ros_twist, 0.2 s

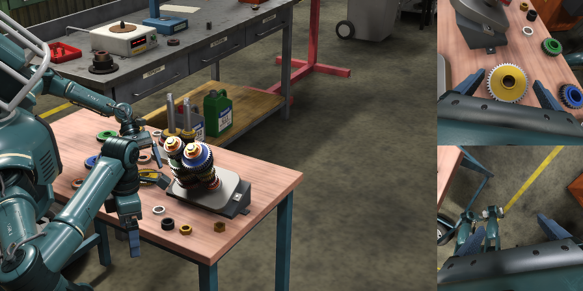R 279 -348 224, -1 0 -100, 0 -100 0, 110. L 425 248 42, 13 -71 -69, -98 -18 0, 103. Base. Camera 150 -1395 985, 27 84 -46, 95 -32 -2

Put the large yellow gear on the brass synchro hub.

right_twist: {linear: {x: 0.000, y: 0.000, z: 0.000}, angular: {x: 0.00, y: 0.00, z: 0.00}}
right_gripper: {position: 0.110}
left_twist: {linear: {x: 0.003, y: -0.013, z: -0.072}, angular: {x: 0.00, y: 0.00, z: 0.00}}
left_gripper: {position: 0.103}
cmd_vel: {linear: {x: 0.000, y: 0.000}, angular: {z: 0.00}}
